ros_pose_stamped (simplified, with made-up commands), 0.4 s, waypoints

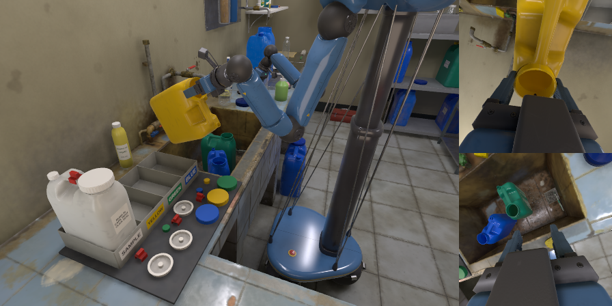R 471 -280 555, 36 1 -93, -27 -96 -11, 60. L 497 388 755, 82 -34 -45, 32 94 -13, 76. Base. Camera 72 1157 1039, 31 -79 -53, -93 -36 -1
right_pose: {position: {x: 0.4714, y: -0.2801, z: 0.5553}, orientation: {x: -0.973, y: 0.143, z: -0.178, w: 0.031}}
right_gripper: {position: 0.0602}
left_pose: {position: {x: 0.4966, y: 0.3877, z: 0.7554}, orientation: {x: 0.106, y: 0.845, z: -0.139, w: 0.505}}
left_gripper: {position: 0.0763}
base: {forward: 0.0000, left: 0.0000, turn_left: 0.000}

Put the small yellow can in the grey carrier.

right_pose: {position: {x: 0.4709, y: -0.2817, z: 0.5552}, orientation: {x: -0.973, y: 0.143, z: -0.178, w: 0.032}}
left_pose: {position: {x: 0.4958, y: 0.3859, z: 0.7572}, orientation: {x: 0.106, y: 0.843, z: -0.140, w: 0.508}}
left_gripper: {position: 0.0659}
base: {forward: -0.0058, left: 0.0513, turn_left: -0.010}
